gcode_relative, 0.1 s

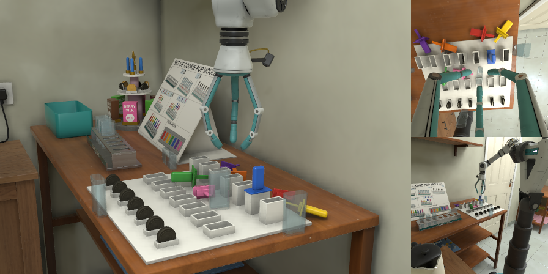R 154 -655 157, 1 0 -100, -100 5 -1, 46, tips 0 -30 200, 25 15 200, -25 15 199. Base. Camera -843 -681 419, 97 8 -25, 8 -100 0

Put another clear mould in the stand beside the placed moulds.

G91 G1 X-20.7 Y-19.5 Z-4.1 A0.0 B0.0 C0.0 S46.3
